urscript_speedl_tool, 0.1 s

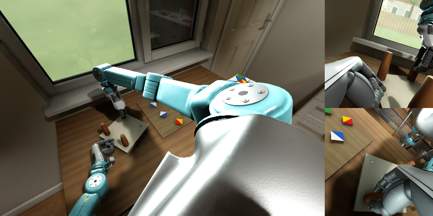R -221 518 471, -14 96 25, 49 29 -82, 19, tips 16 30 124, 21 62 124, 4 65 125. L -251 572 320, 32 46 83, 89 16 -43, 0, tips 21 -44 80, 17 -47 124, 6 -43 74. Base. Head -57 47. Camera 1383, 0 73 69, 100 0 0

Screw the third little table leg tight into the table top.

speedl(in_tool([0.000, 0.000, 0.000, 0.00, 0.63, 1.99]), a=5) # right
rq_move(245) # right
set_thumb([0.000, 0.000, 0.000]) # right
set_index([0.000, 0.000, 0.000]) # right
set_middle([0.000, 0.000, 0.000]) # right
speedl(in_tool([0.000, 0.000, 0.000, 0.00, 0.00, 0.00]), a=5) # left
rq_move(255) # left
set_thumb([0.000, 0.000, 0.000]) # left
set_index([0.000, 0.000, 0.000]) # left
set_middle([0.000, 0.000, 0.000]) # left
set_base([0.000, 0.000, 0.00])
set_head([0.00, 0.00])
